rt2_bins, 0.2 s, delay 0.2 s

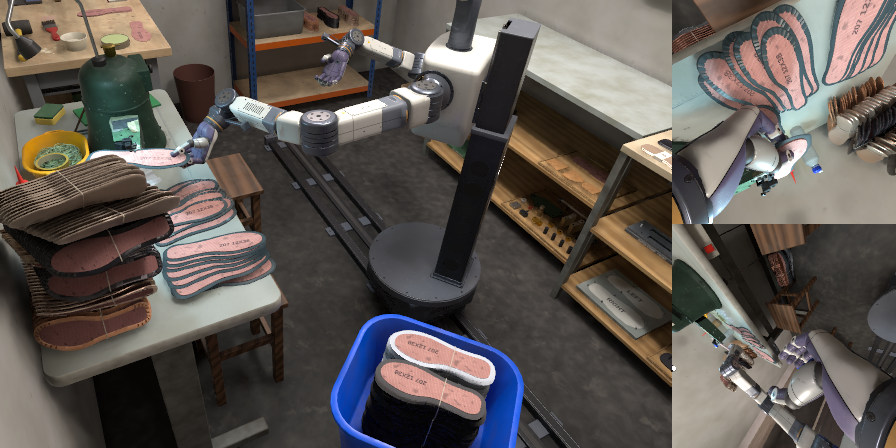R 519 -25 929, -3 95 31, 11 31 -94, 47, tips 15 16 124, 21 78 125, 4 77 125, -12 78 122, -27 80 110. L 612 654 907, 31 94 11, 0 -11 99, 0, tips 14 -37 125, 20 -51 126, 4 -52 124, -13 -50 122, -28 -50 110. Base. Camera -250 1540 1706, 30 -70 -65, -90 -44 6

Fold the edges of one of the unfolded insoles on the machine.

0 128 128 128 128 128 128 130 128 128 128 128 128 128 128 128 128 128 128 128 128 128 128 123 123 128 128 128 129 255 129 128 128 128 128 128 128 128 128 128 128 128 128 128 128 128 128 128
